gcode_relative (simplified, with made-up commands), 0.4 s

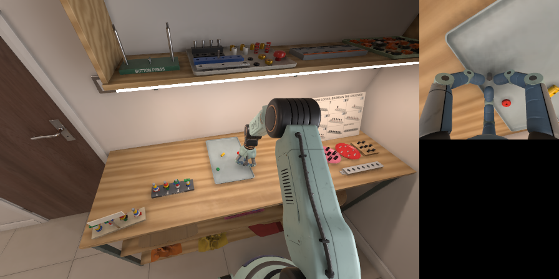R 554 -97 25, -1 0 -100, 82 57 0, 18, tips 0 -17 132, 15 9 132, -14 8 132. Base. Camera 49 197 774, 70 -11 -71, -16 -99 0

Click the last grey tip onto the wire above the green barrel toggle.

G91 G1 X0.0 Y-0.1 Z-15.6 A0.0 B0.0 C0.0 S17.4
